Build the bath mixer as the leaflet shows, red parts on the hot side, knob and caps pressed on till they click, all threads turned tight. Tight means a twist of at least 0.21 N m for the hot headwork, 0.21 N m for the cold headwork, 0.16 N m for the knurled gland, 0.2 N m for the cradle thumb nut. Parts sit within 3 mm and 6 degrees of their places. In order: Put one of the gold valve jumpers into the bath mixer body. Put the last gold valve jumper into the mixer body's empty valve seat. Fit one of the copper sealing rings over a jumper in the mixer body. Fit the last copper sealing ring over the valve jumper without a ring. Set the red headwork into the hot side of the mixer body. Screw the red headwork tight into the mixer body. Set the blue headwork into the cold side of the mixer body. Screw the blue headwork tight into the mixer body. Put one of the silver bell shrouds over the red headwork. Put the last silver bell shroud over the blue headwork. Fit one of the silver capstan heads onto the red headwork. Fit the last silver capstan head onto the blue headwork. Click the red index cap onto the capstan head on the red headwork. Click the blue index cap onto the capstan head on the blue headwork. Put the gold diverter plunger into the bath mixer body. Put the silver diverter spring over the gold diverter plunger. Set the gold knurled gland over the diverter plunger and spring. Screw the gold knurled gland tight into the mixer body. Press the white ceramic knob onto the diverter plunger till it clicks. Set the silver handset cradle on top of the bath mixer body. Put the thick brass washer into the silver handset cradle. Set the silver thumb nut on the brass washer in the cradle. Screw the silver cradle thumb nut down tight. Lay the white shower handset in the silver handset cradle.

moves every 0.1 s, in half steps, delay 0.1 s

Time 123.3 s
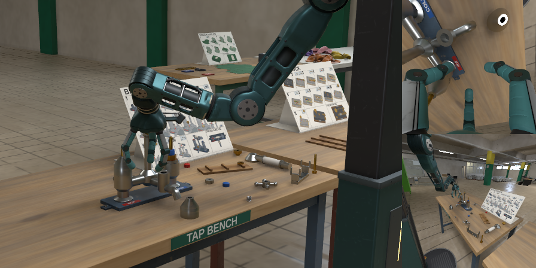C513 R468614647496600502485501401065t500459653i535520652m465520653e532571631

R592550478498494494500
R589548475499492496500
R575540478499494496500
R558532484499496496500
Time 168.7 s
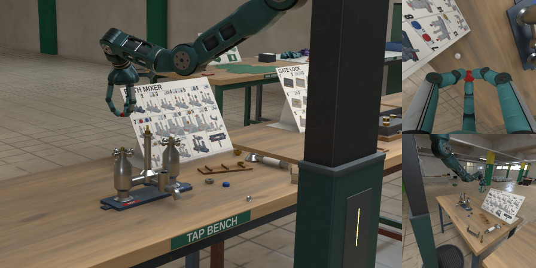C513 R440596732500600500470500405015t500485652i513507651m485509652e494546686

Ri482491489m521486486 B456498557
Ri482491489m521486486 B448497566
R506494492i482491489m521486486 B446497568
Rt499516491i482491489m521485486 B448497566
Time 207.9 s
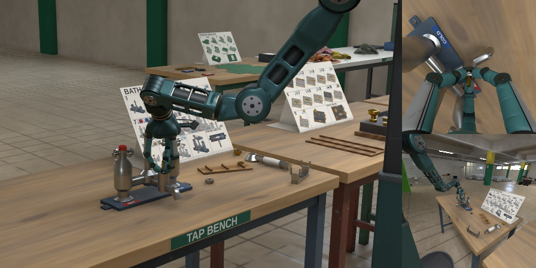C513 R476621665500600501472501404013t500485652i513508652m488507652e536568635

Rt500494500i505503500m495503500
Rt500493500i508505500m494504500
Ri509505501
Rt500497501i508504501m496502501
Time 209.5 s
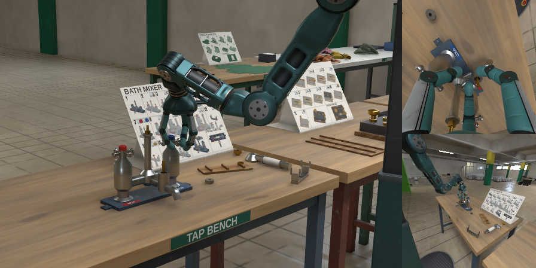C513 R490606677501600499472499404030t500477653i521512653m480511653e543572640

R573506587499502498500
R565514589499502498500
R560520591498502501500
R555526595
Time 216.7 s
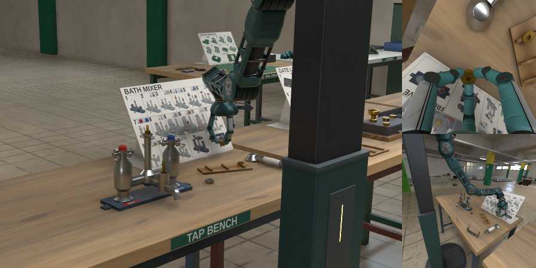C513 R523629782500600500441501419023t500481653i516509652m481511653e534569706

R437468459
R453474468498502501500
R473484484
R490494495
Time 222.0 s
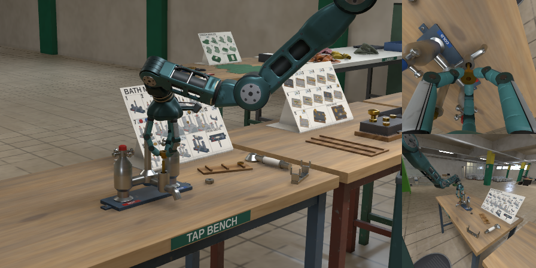C513 R477609665500600499466499406022t500481652i516509652m481511653e535560633

R498506501t499514494i484494492m518488490
R500508500t499514494i484494492m518488490
R502510499t499514494i484494492m518488490
R500510500t499514493i484494492m518488490
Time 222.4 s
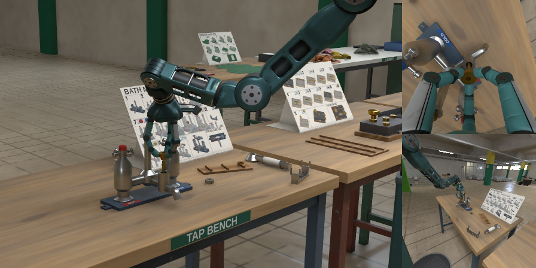C513 R477610665498600500466499406022t500481653i516509652m481511653e535561633

R500508500t499514493i484495492m518488490
Rt499514493i484495492m518488490
Rt499514494i484495492m518488490
Rt499514494i484495492m518488490
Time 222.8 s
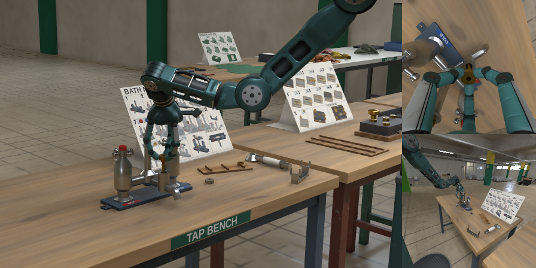C513 R477612665498600500466499406022t500481652i516509652m481511653e536561633

Rt499514494i484495492m518488490
R500504500t499514493i484495492m518488490
R500512500t499514493i485495492m518488490
R500522500t499514494i485495493m518488490
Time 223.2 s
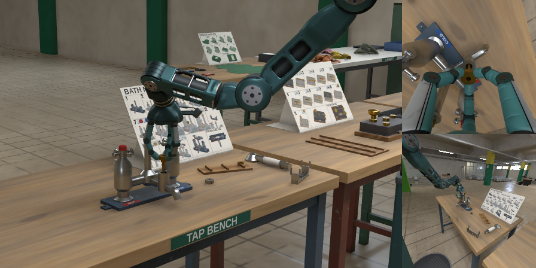C513 R477612665498600500466499406022t500481653i516509652m481511653e536561633

R500526500t499514494i485495493m518487490
R500528500t499513494i485495493m518487490
R500526500t499514494i485495493m518487490
R500522500t499514494i485495493m518487490
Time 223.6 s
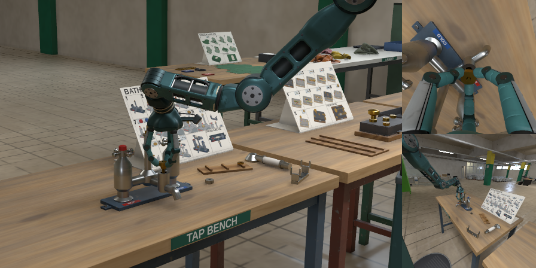C513 R477617665498600500466499406022t500481653i516509652m481511653e536561633

Rt499514494i485495493m518487490
R500502500t499514494i485495493m518487490
Rt499513494i484495493m518487490
Rt499513494i485495493m518487490
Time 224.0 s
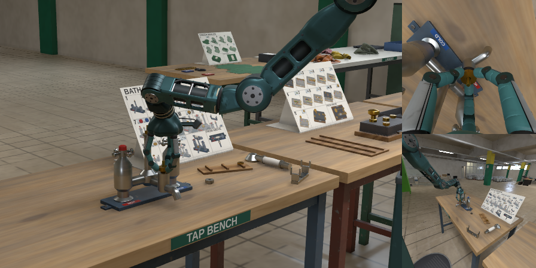C513 R477620665498600500466499406023t500481653i516509652m481511653e536561633

R500502500t499508497i490497496m511492495
Rt500501499i498499499m502499499
Rt500499500i501500500m499500500
Rt500499500i501501500m499501500
Rt500498500i502501500m499501500
Rt500498500i502501500m498501500
Rt500495500i505503500m497502500
Ri504502500
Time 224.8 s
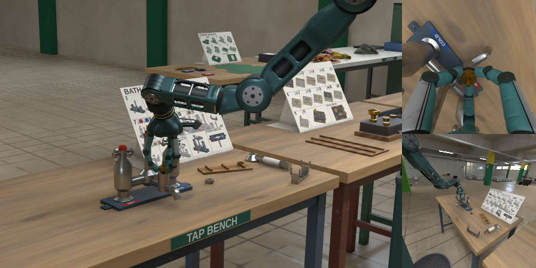C513 R477620665498600500466499406028t500478653i518510652m479512653e536561633

Rm500500499
hold
R500500500503500503500
R497500499509500507500
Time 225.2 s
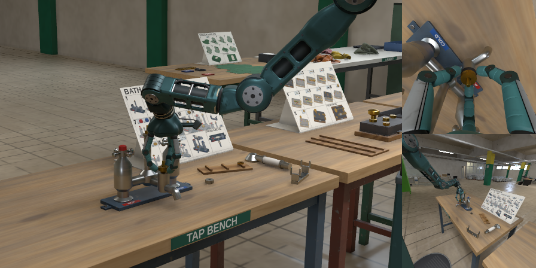C513 R477620665498600500466499406035t500474653i522513652m477513653e536561633

R504502492511500507500
R516500480508500504500
R524502485
R526502525
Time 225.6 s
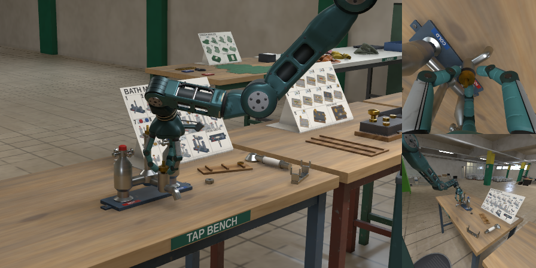C513 R478620663494600506466503406035t500474653i522513652m478513652e540565630

R506500553
R466502548m506496499
R441502512m510494498
R452498460m505497499
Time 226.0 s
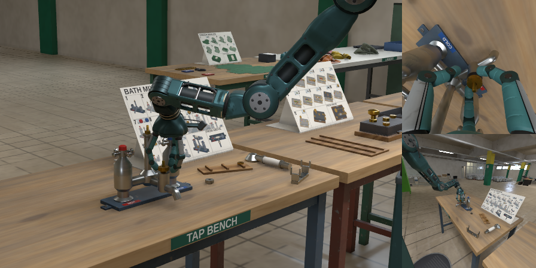C513 R478621669494600506466504406037t500474653i522513652m475515653e539564633

R477500430m501499500
R530504447i490494498
R563506486t500504499i497498499
R559504534t500511497
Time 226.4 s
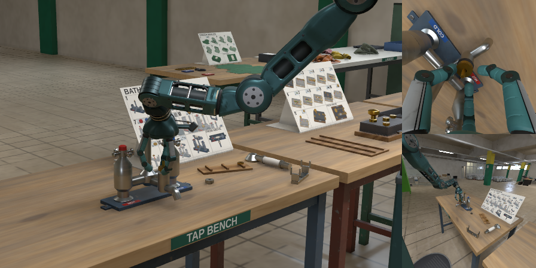C513 R474620661494600507466504406040t500466655i523513653m479512653e537563629

R516496564t500508497
R463498558t500502499
R436504516t500499500m511494496
R449502463500502500500
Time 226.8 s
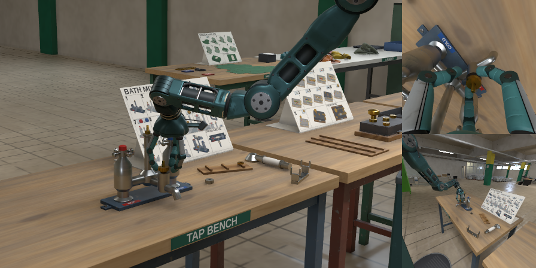C513 R478620669494600506466503406036t500477652i521512652m474515654e539564633

R478502431m501499499
R532504446i491495498
R565504486
R562506531t500510498i499500500
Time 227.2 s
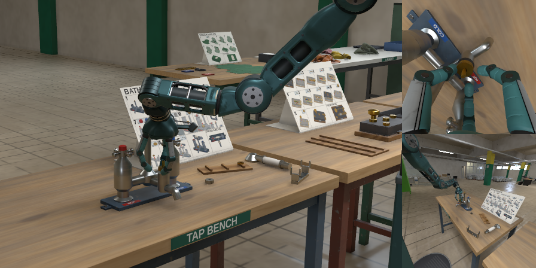C513 R474620662493600507465504406040t500466654i522513652m479512652e537563629

R516498562t500508498
R462500556t500502500
R436502518t500499500m511494497
R449500465
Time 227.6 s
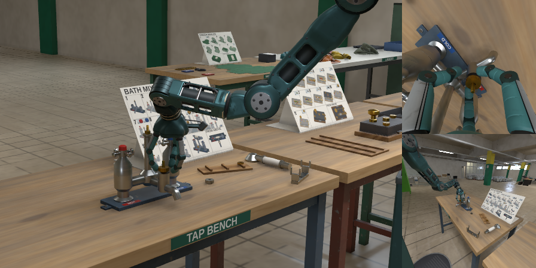C513 R478621669494600506466503406036t500476652i521512652m474515653e539564633

R481500435t500499500m502499500
R536502447i490494497
R567502487i497498499m499501500
R558504533t500510498
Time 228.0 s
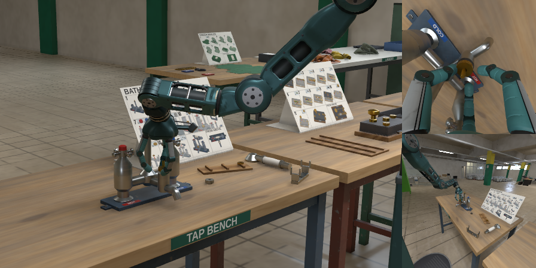C513 R474620662494600507465504406040t500466654i522513652m479512652e537563629

R514498563t500507498
R461500558t500501500i501501501
R436504518m511494497
R449500463
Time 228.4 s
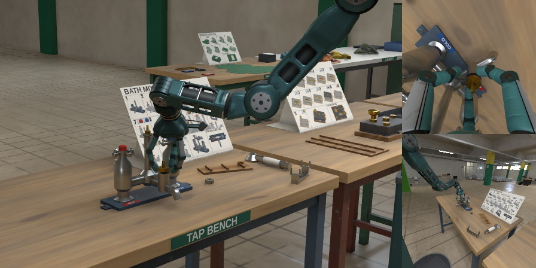C513 R478621669494600506466503406036t500476652i521512652m473515653e539564633

R479502429i493496498m502499500
R534504446i489494497
R567504485i496498499
R558504533t500510497i499500500
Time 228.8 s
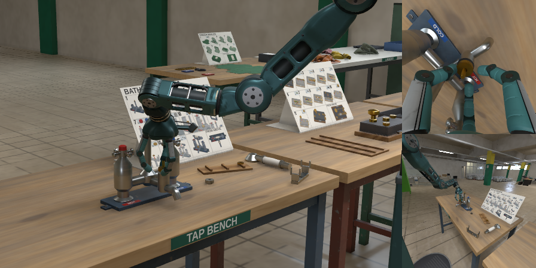C513 R474620662494600507465504406040t500466655i522513652m478512652e537563629

R514498563t500507497
R461500558t500502499
R437504520t500499500m511494497
R449500465
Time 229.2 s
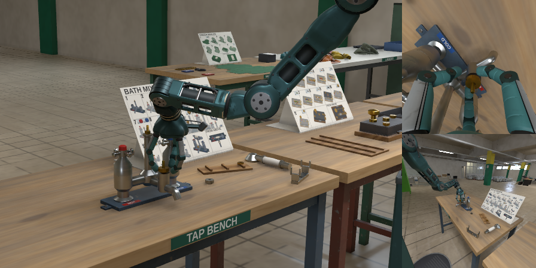C513 R478621669494600506466503406036t500476651i521512652m474515654e539564633

R477502430t500499501i493496499m501499500
R533504444i489494497
R567504485i496498499
R559504534t500510498i499500500
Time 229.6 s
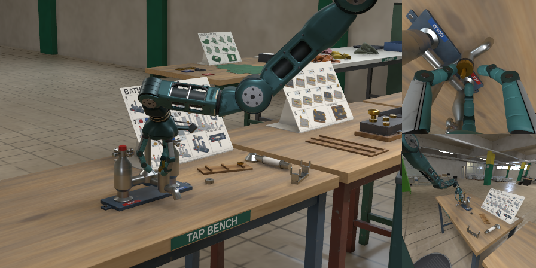C513 R474621662494600507465504406040t500466655i522513653m479512652e537563629

R514498565t500508498
R460500556t500502499
R436504516t500499500m511494497
R449500463
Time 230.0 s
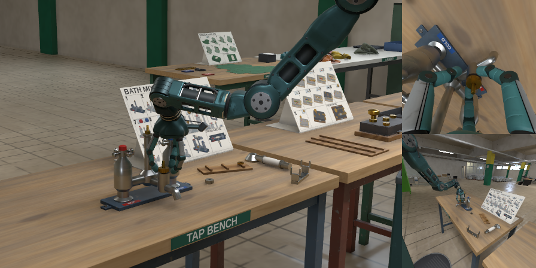C513 R478621669494600506466503406036t500476652i521512653m474515654e539564633

R474500426m502499499
R528506441i490494498
R562506484i496498499m499501500
R557504535t500510497i499500499
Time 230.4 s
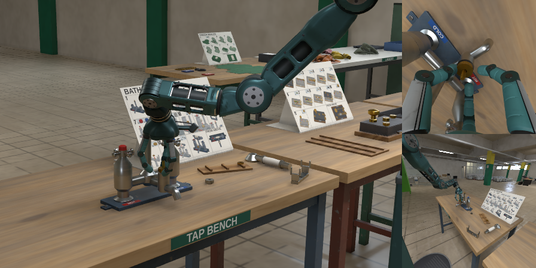C513 R474621661494600507465504406040t500466655i522513653m479512652e537563629

R514498565t500509497
R463498558t500502499i501501500
R438502517m511494497
R448500461t500498501
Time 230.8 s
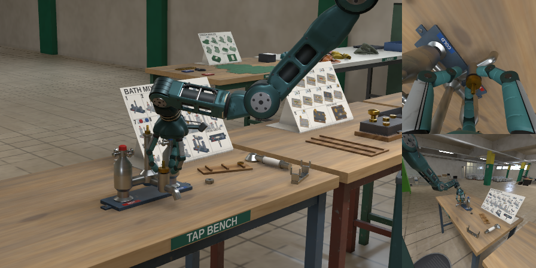C513 R478621669494600506466503406036t500476652i521512652m474515654e539564633

R477502430i493496499m502499500
R531504444i490494498
R565504486i497498499m499501500
R559504534t500510497
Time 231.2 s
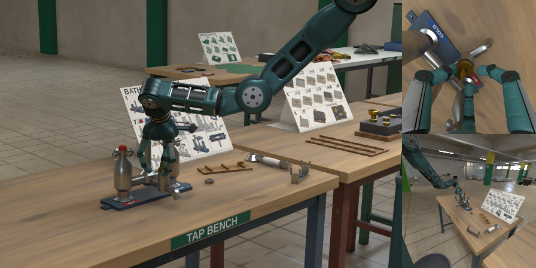C513 R474621661494600507465504406040t500466655i522513653m479512653e537563629

R517498562t500508498
R469500549t500502500
R451502517m512493497
R476500487t500499500
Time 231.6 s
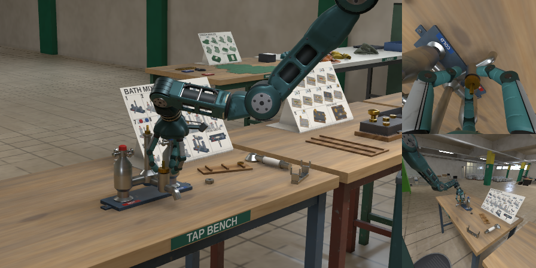C513 R479621668494600506466503406037t500476652i521512652m473516654e540564633

R501502474t500499500m502499500
R505502477i494497499
R502500489
Ri499500500
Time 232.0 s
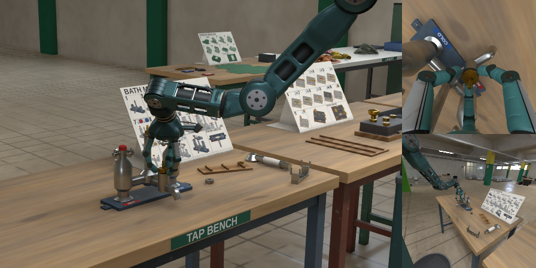C513 R477622665494600506465503406034t500475652i522513652m479512652e538564631

hold
hold
R500498500503500503500t500499500i501501500m499501500
R501496497506494504500
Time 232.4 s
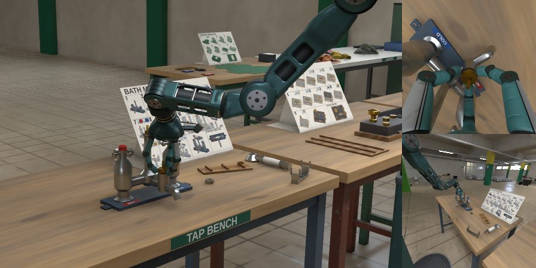C513 R477621665494600506465503406033t500475652i521512652m479512652e538564631

R501498497507472502500
R500500500506448498500
R501500502505436496500
R501500502504438494500
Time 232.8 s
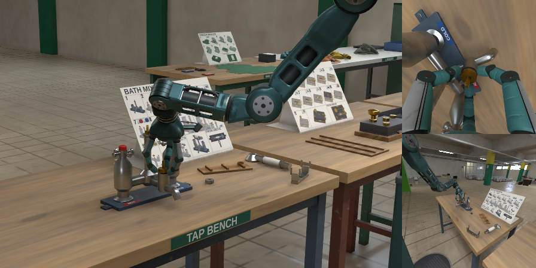C513 R476621664492599508484507402035t500474653i522513652m478513653e543568629

R500500500503462497500
R500500500502486499500
hold
hold
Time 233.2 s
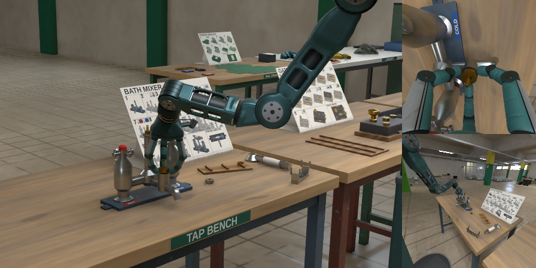C513 R476621665492599508513509401035t500474653i522513652m478513653e548571629

hold
hold
R502500499
hold
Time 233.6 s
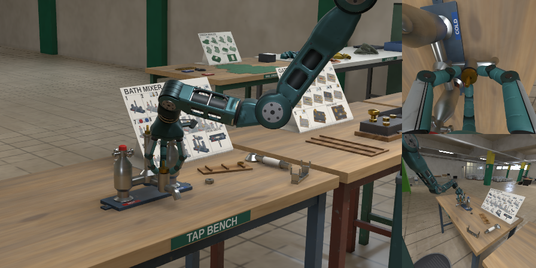C513 R476621665492599508513509401035t500474653i522513652m478513653e548571629

hold
hold
Rt500505500i496498500m504497500
hold
Rt500505500
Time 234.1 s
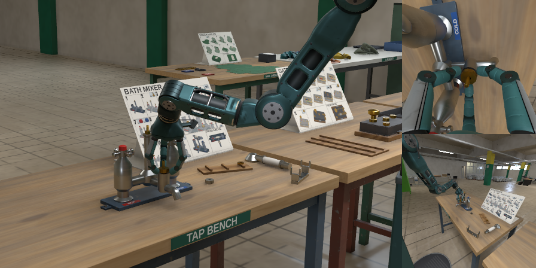C513 R477621665492599508513509401032t500476653i521512652m479512653e548571629

Rt500505500i496498500m505497500
Rt500500499i496498500m501500500
Rt500500499i496498500
R502502499t500507497i494496497m508495496
Rt500518493i483490490m520488489
Rt500522490i478487485m526485484
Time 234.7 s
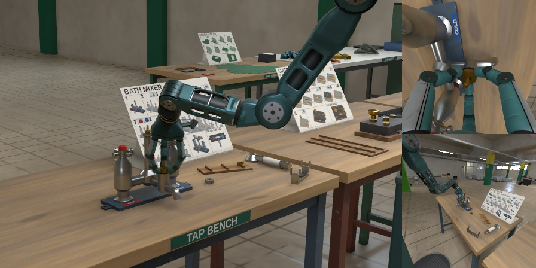C513 R477621665492599508513509401026t500478652i517510653m481511653e548571629

Ri479488486
R499500498500504500500t500521489i476486484m528484482
R499500498499514503500t500524487i473485481m530482479
R499500498499522503500t500526485i471483478m533480475
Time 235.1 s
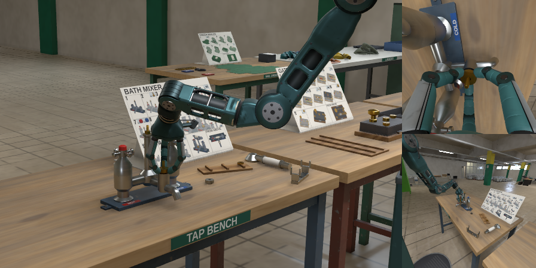C513 R477621665492599508510509401023t500481652i516509652m482510652e548571629

R499500498499526503500m533481476
R499498498497532503500t500525486
R497498499495544504500i471484479
R497498499495552504500
